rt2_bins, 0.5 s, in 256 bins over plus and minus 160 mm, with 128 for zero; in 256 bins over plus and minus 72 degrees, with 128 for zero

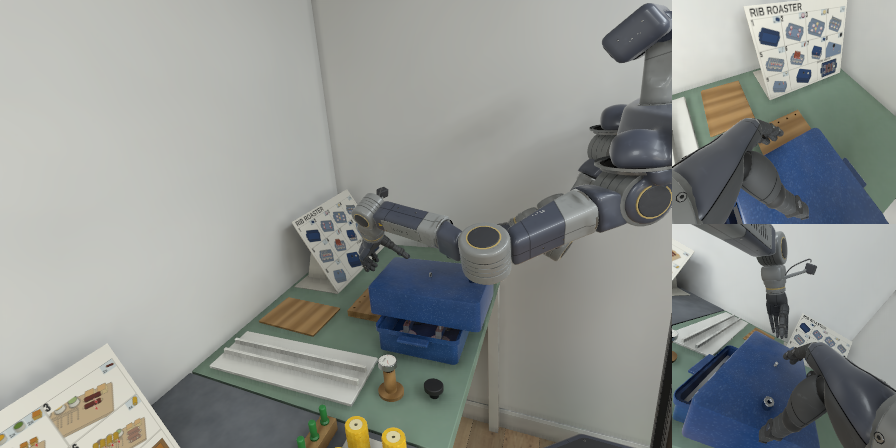R 397 142 210, 40 17 -90, 91 -6 40, 96, tips 15 -12 123, 24 106 124, 6 106 125, -10 40 66, -22 39 60. L 622 155 208, -40 -49 -77, -92 21 34, 96, tips 15 12 123, 21 -106 124, 4 -106 125, -12 -107 122, -28 -105 102. Base. Camera 186 1110 694, 50 -80 -33, -86 -49 -13

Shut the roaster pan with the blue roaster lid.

0 131 127 96 128 128 127 0 128 128 128 128 128 128 128 128 128 128 128 128 128 128 128 124 126 96 128 128 127 0 128 128 128 128 128 128 128 128 128 128 128 128 128 128 128 128 128 128
